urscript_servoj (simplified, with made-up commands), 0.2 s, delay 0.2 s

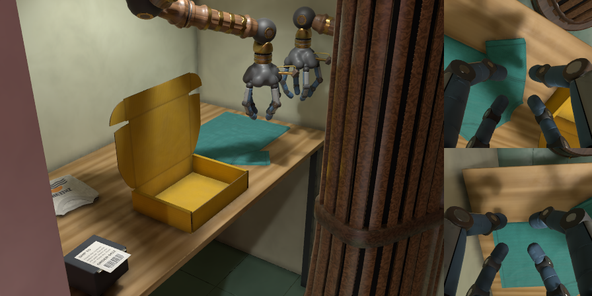R joints 62 38 -91 108 40 -103 -30, 579 -219 198, -1 0 -100, 34 94 0, 50, tips 0 -35 179, 35 0 179, 0 35 179, -35 0 179. L joints 28 72 -117 113 61 -74 104, 482 13 197, 0 0 -100, -98 -19 0, 49, tips 0 35 179, 34 0 179, 0 -34 179, -34 0 179. Torso joints 595. Base. Camera -875 864 829, 80 -41 -43, -46 -89 -1
right: servoj([1.0738, 0.6657, -1.5894, 1.8790, 0.6925, -1.8052, -0.5225])
right: rq_move(190)
right: set_thumb([0.000, -0.035, 0.179])
right: set_index([0.035, 0.000, 0.179])
right: set_middle([0.000, 0.035, 0.179])
right: set_ring([-0.035, 0.000, 0.179])
left: servoj([0.4914, 1.2522, -2.0465, 1.9772, 1.0723, -1.2924, 1.8230])
left: rq_move(191)
left: set_thumb([0.000, 0.035, 0.179])
left: set_index([0.034, 0.000, 0.179])
left: set_middle([0.000, -0.034, 0.179])
left: set_ring([-0.034, 0.000, 0.179])
set_torso([0.595])
set_base([0.000, 0.000, 0.0000])

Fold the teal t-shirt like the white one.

right: servoj([0.9503, 0.6898, -1.5183, 1.6969, 0.6952, -1.6996, -0.5793])
right: rq_move(191)
right: set_thumb([0.000, -0.035, 0.178])
right: set_index([0.035, 0.000, 0.178])
right: set_middle([0.000, 0.035, 0.178])
right: set_ring([-0.035, 0.000, 0.178])
left: servoj([0.4646, 1.1971, -2.0682, 1.8750, 1.0356, -1.2524, 1.7996])
left: rq_move(190)
left: set_thumb([0.000, 0.034, 0.179])
left: set_index([0.035, 0.000, 0.179])
left: set_middle([0.000, -0.035, 0.179])
left: set_ring([-0.035, 0.000, 0.179])
